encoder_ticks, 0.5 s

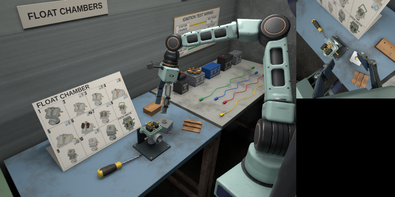R joints 52 42 81 102 -29 67 -32, 482 106 169, -3 27 -96, 92 -37 -13, 88. Torso joints 284. Base. Camera -198 622 719, 71 -47 -52, -56 -82 -3
2639,2528,2973,3205,1716,2811,1687,88,284,0,0,2048

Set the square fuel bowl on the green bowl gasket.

2636,2798,3000,3089,1617,2940,1170,88,286,0,0,2048
